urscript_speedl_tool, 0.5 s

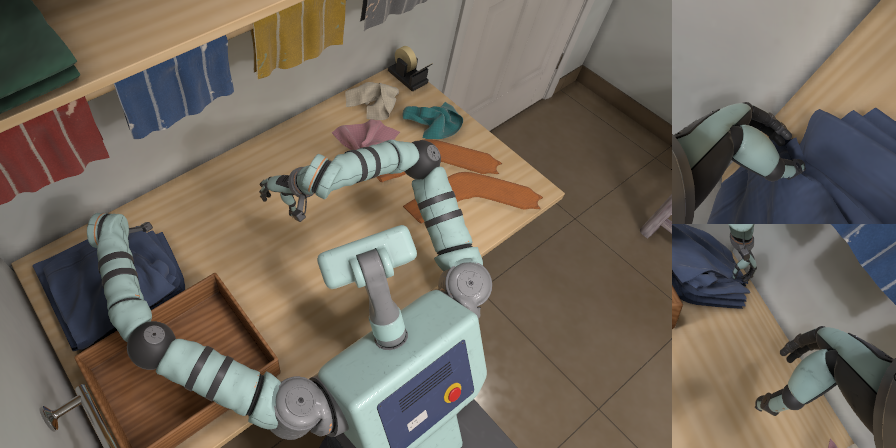R -116 1049 764, -8 100 5, -83 -9 55, 60, tips 13 3 104, 18 76 106, 4 75 105. L -525 1197 756, -1 100 1, 60 1 -80, 30, tips 13 -18 104, 17 -61 105, 4 -61 105. Base. Camera 2052, 1 83 56, 100 -2 0

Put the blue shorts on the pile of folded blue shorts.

speedl(in_tool([0.000, 0.000, 0.000, 0.00, 0.00, 0.00]), a=5) # right
rq_move(64) # right
set_thumb([0.000, 0.000, 0.000]) # right
set_index([0.000, 0.000, 0.000]) # right
set_middle([0.000, 0.000, 0.000]) # right
speedl(in_tool([-0.009, 0.011, -0.074, 0.03, 0.00, -0.36]), a=5) # left
rq_move(97) # left
set_thumb([0.000, 0.020, 0.000]) # left
set_index([0.000, -0.021, 0.000]) # left
set_middle([0.000, -0.017, 0.000]) # left
set_base([0.000, 0.000, 0.000])
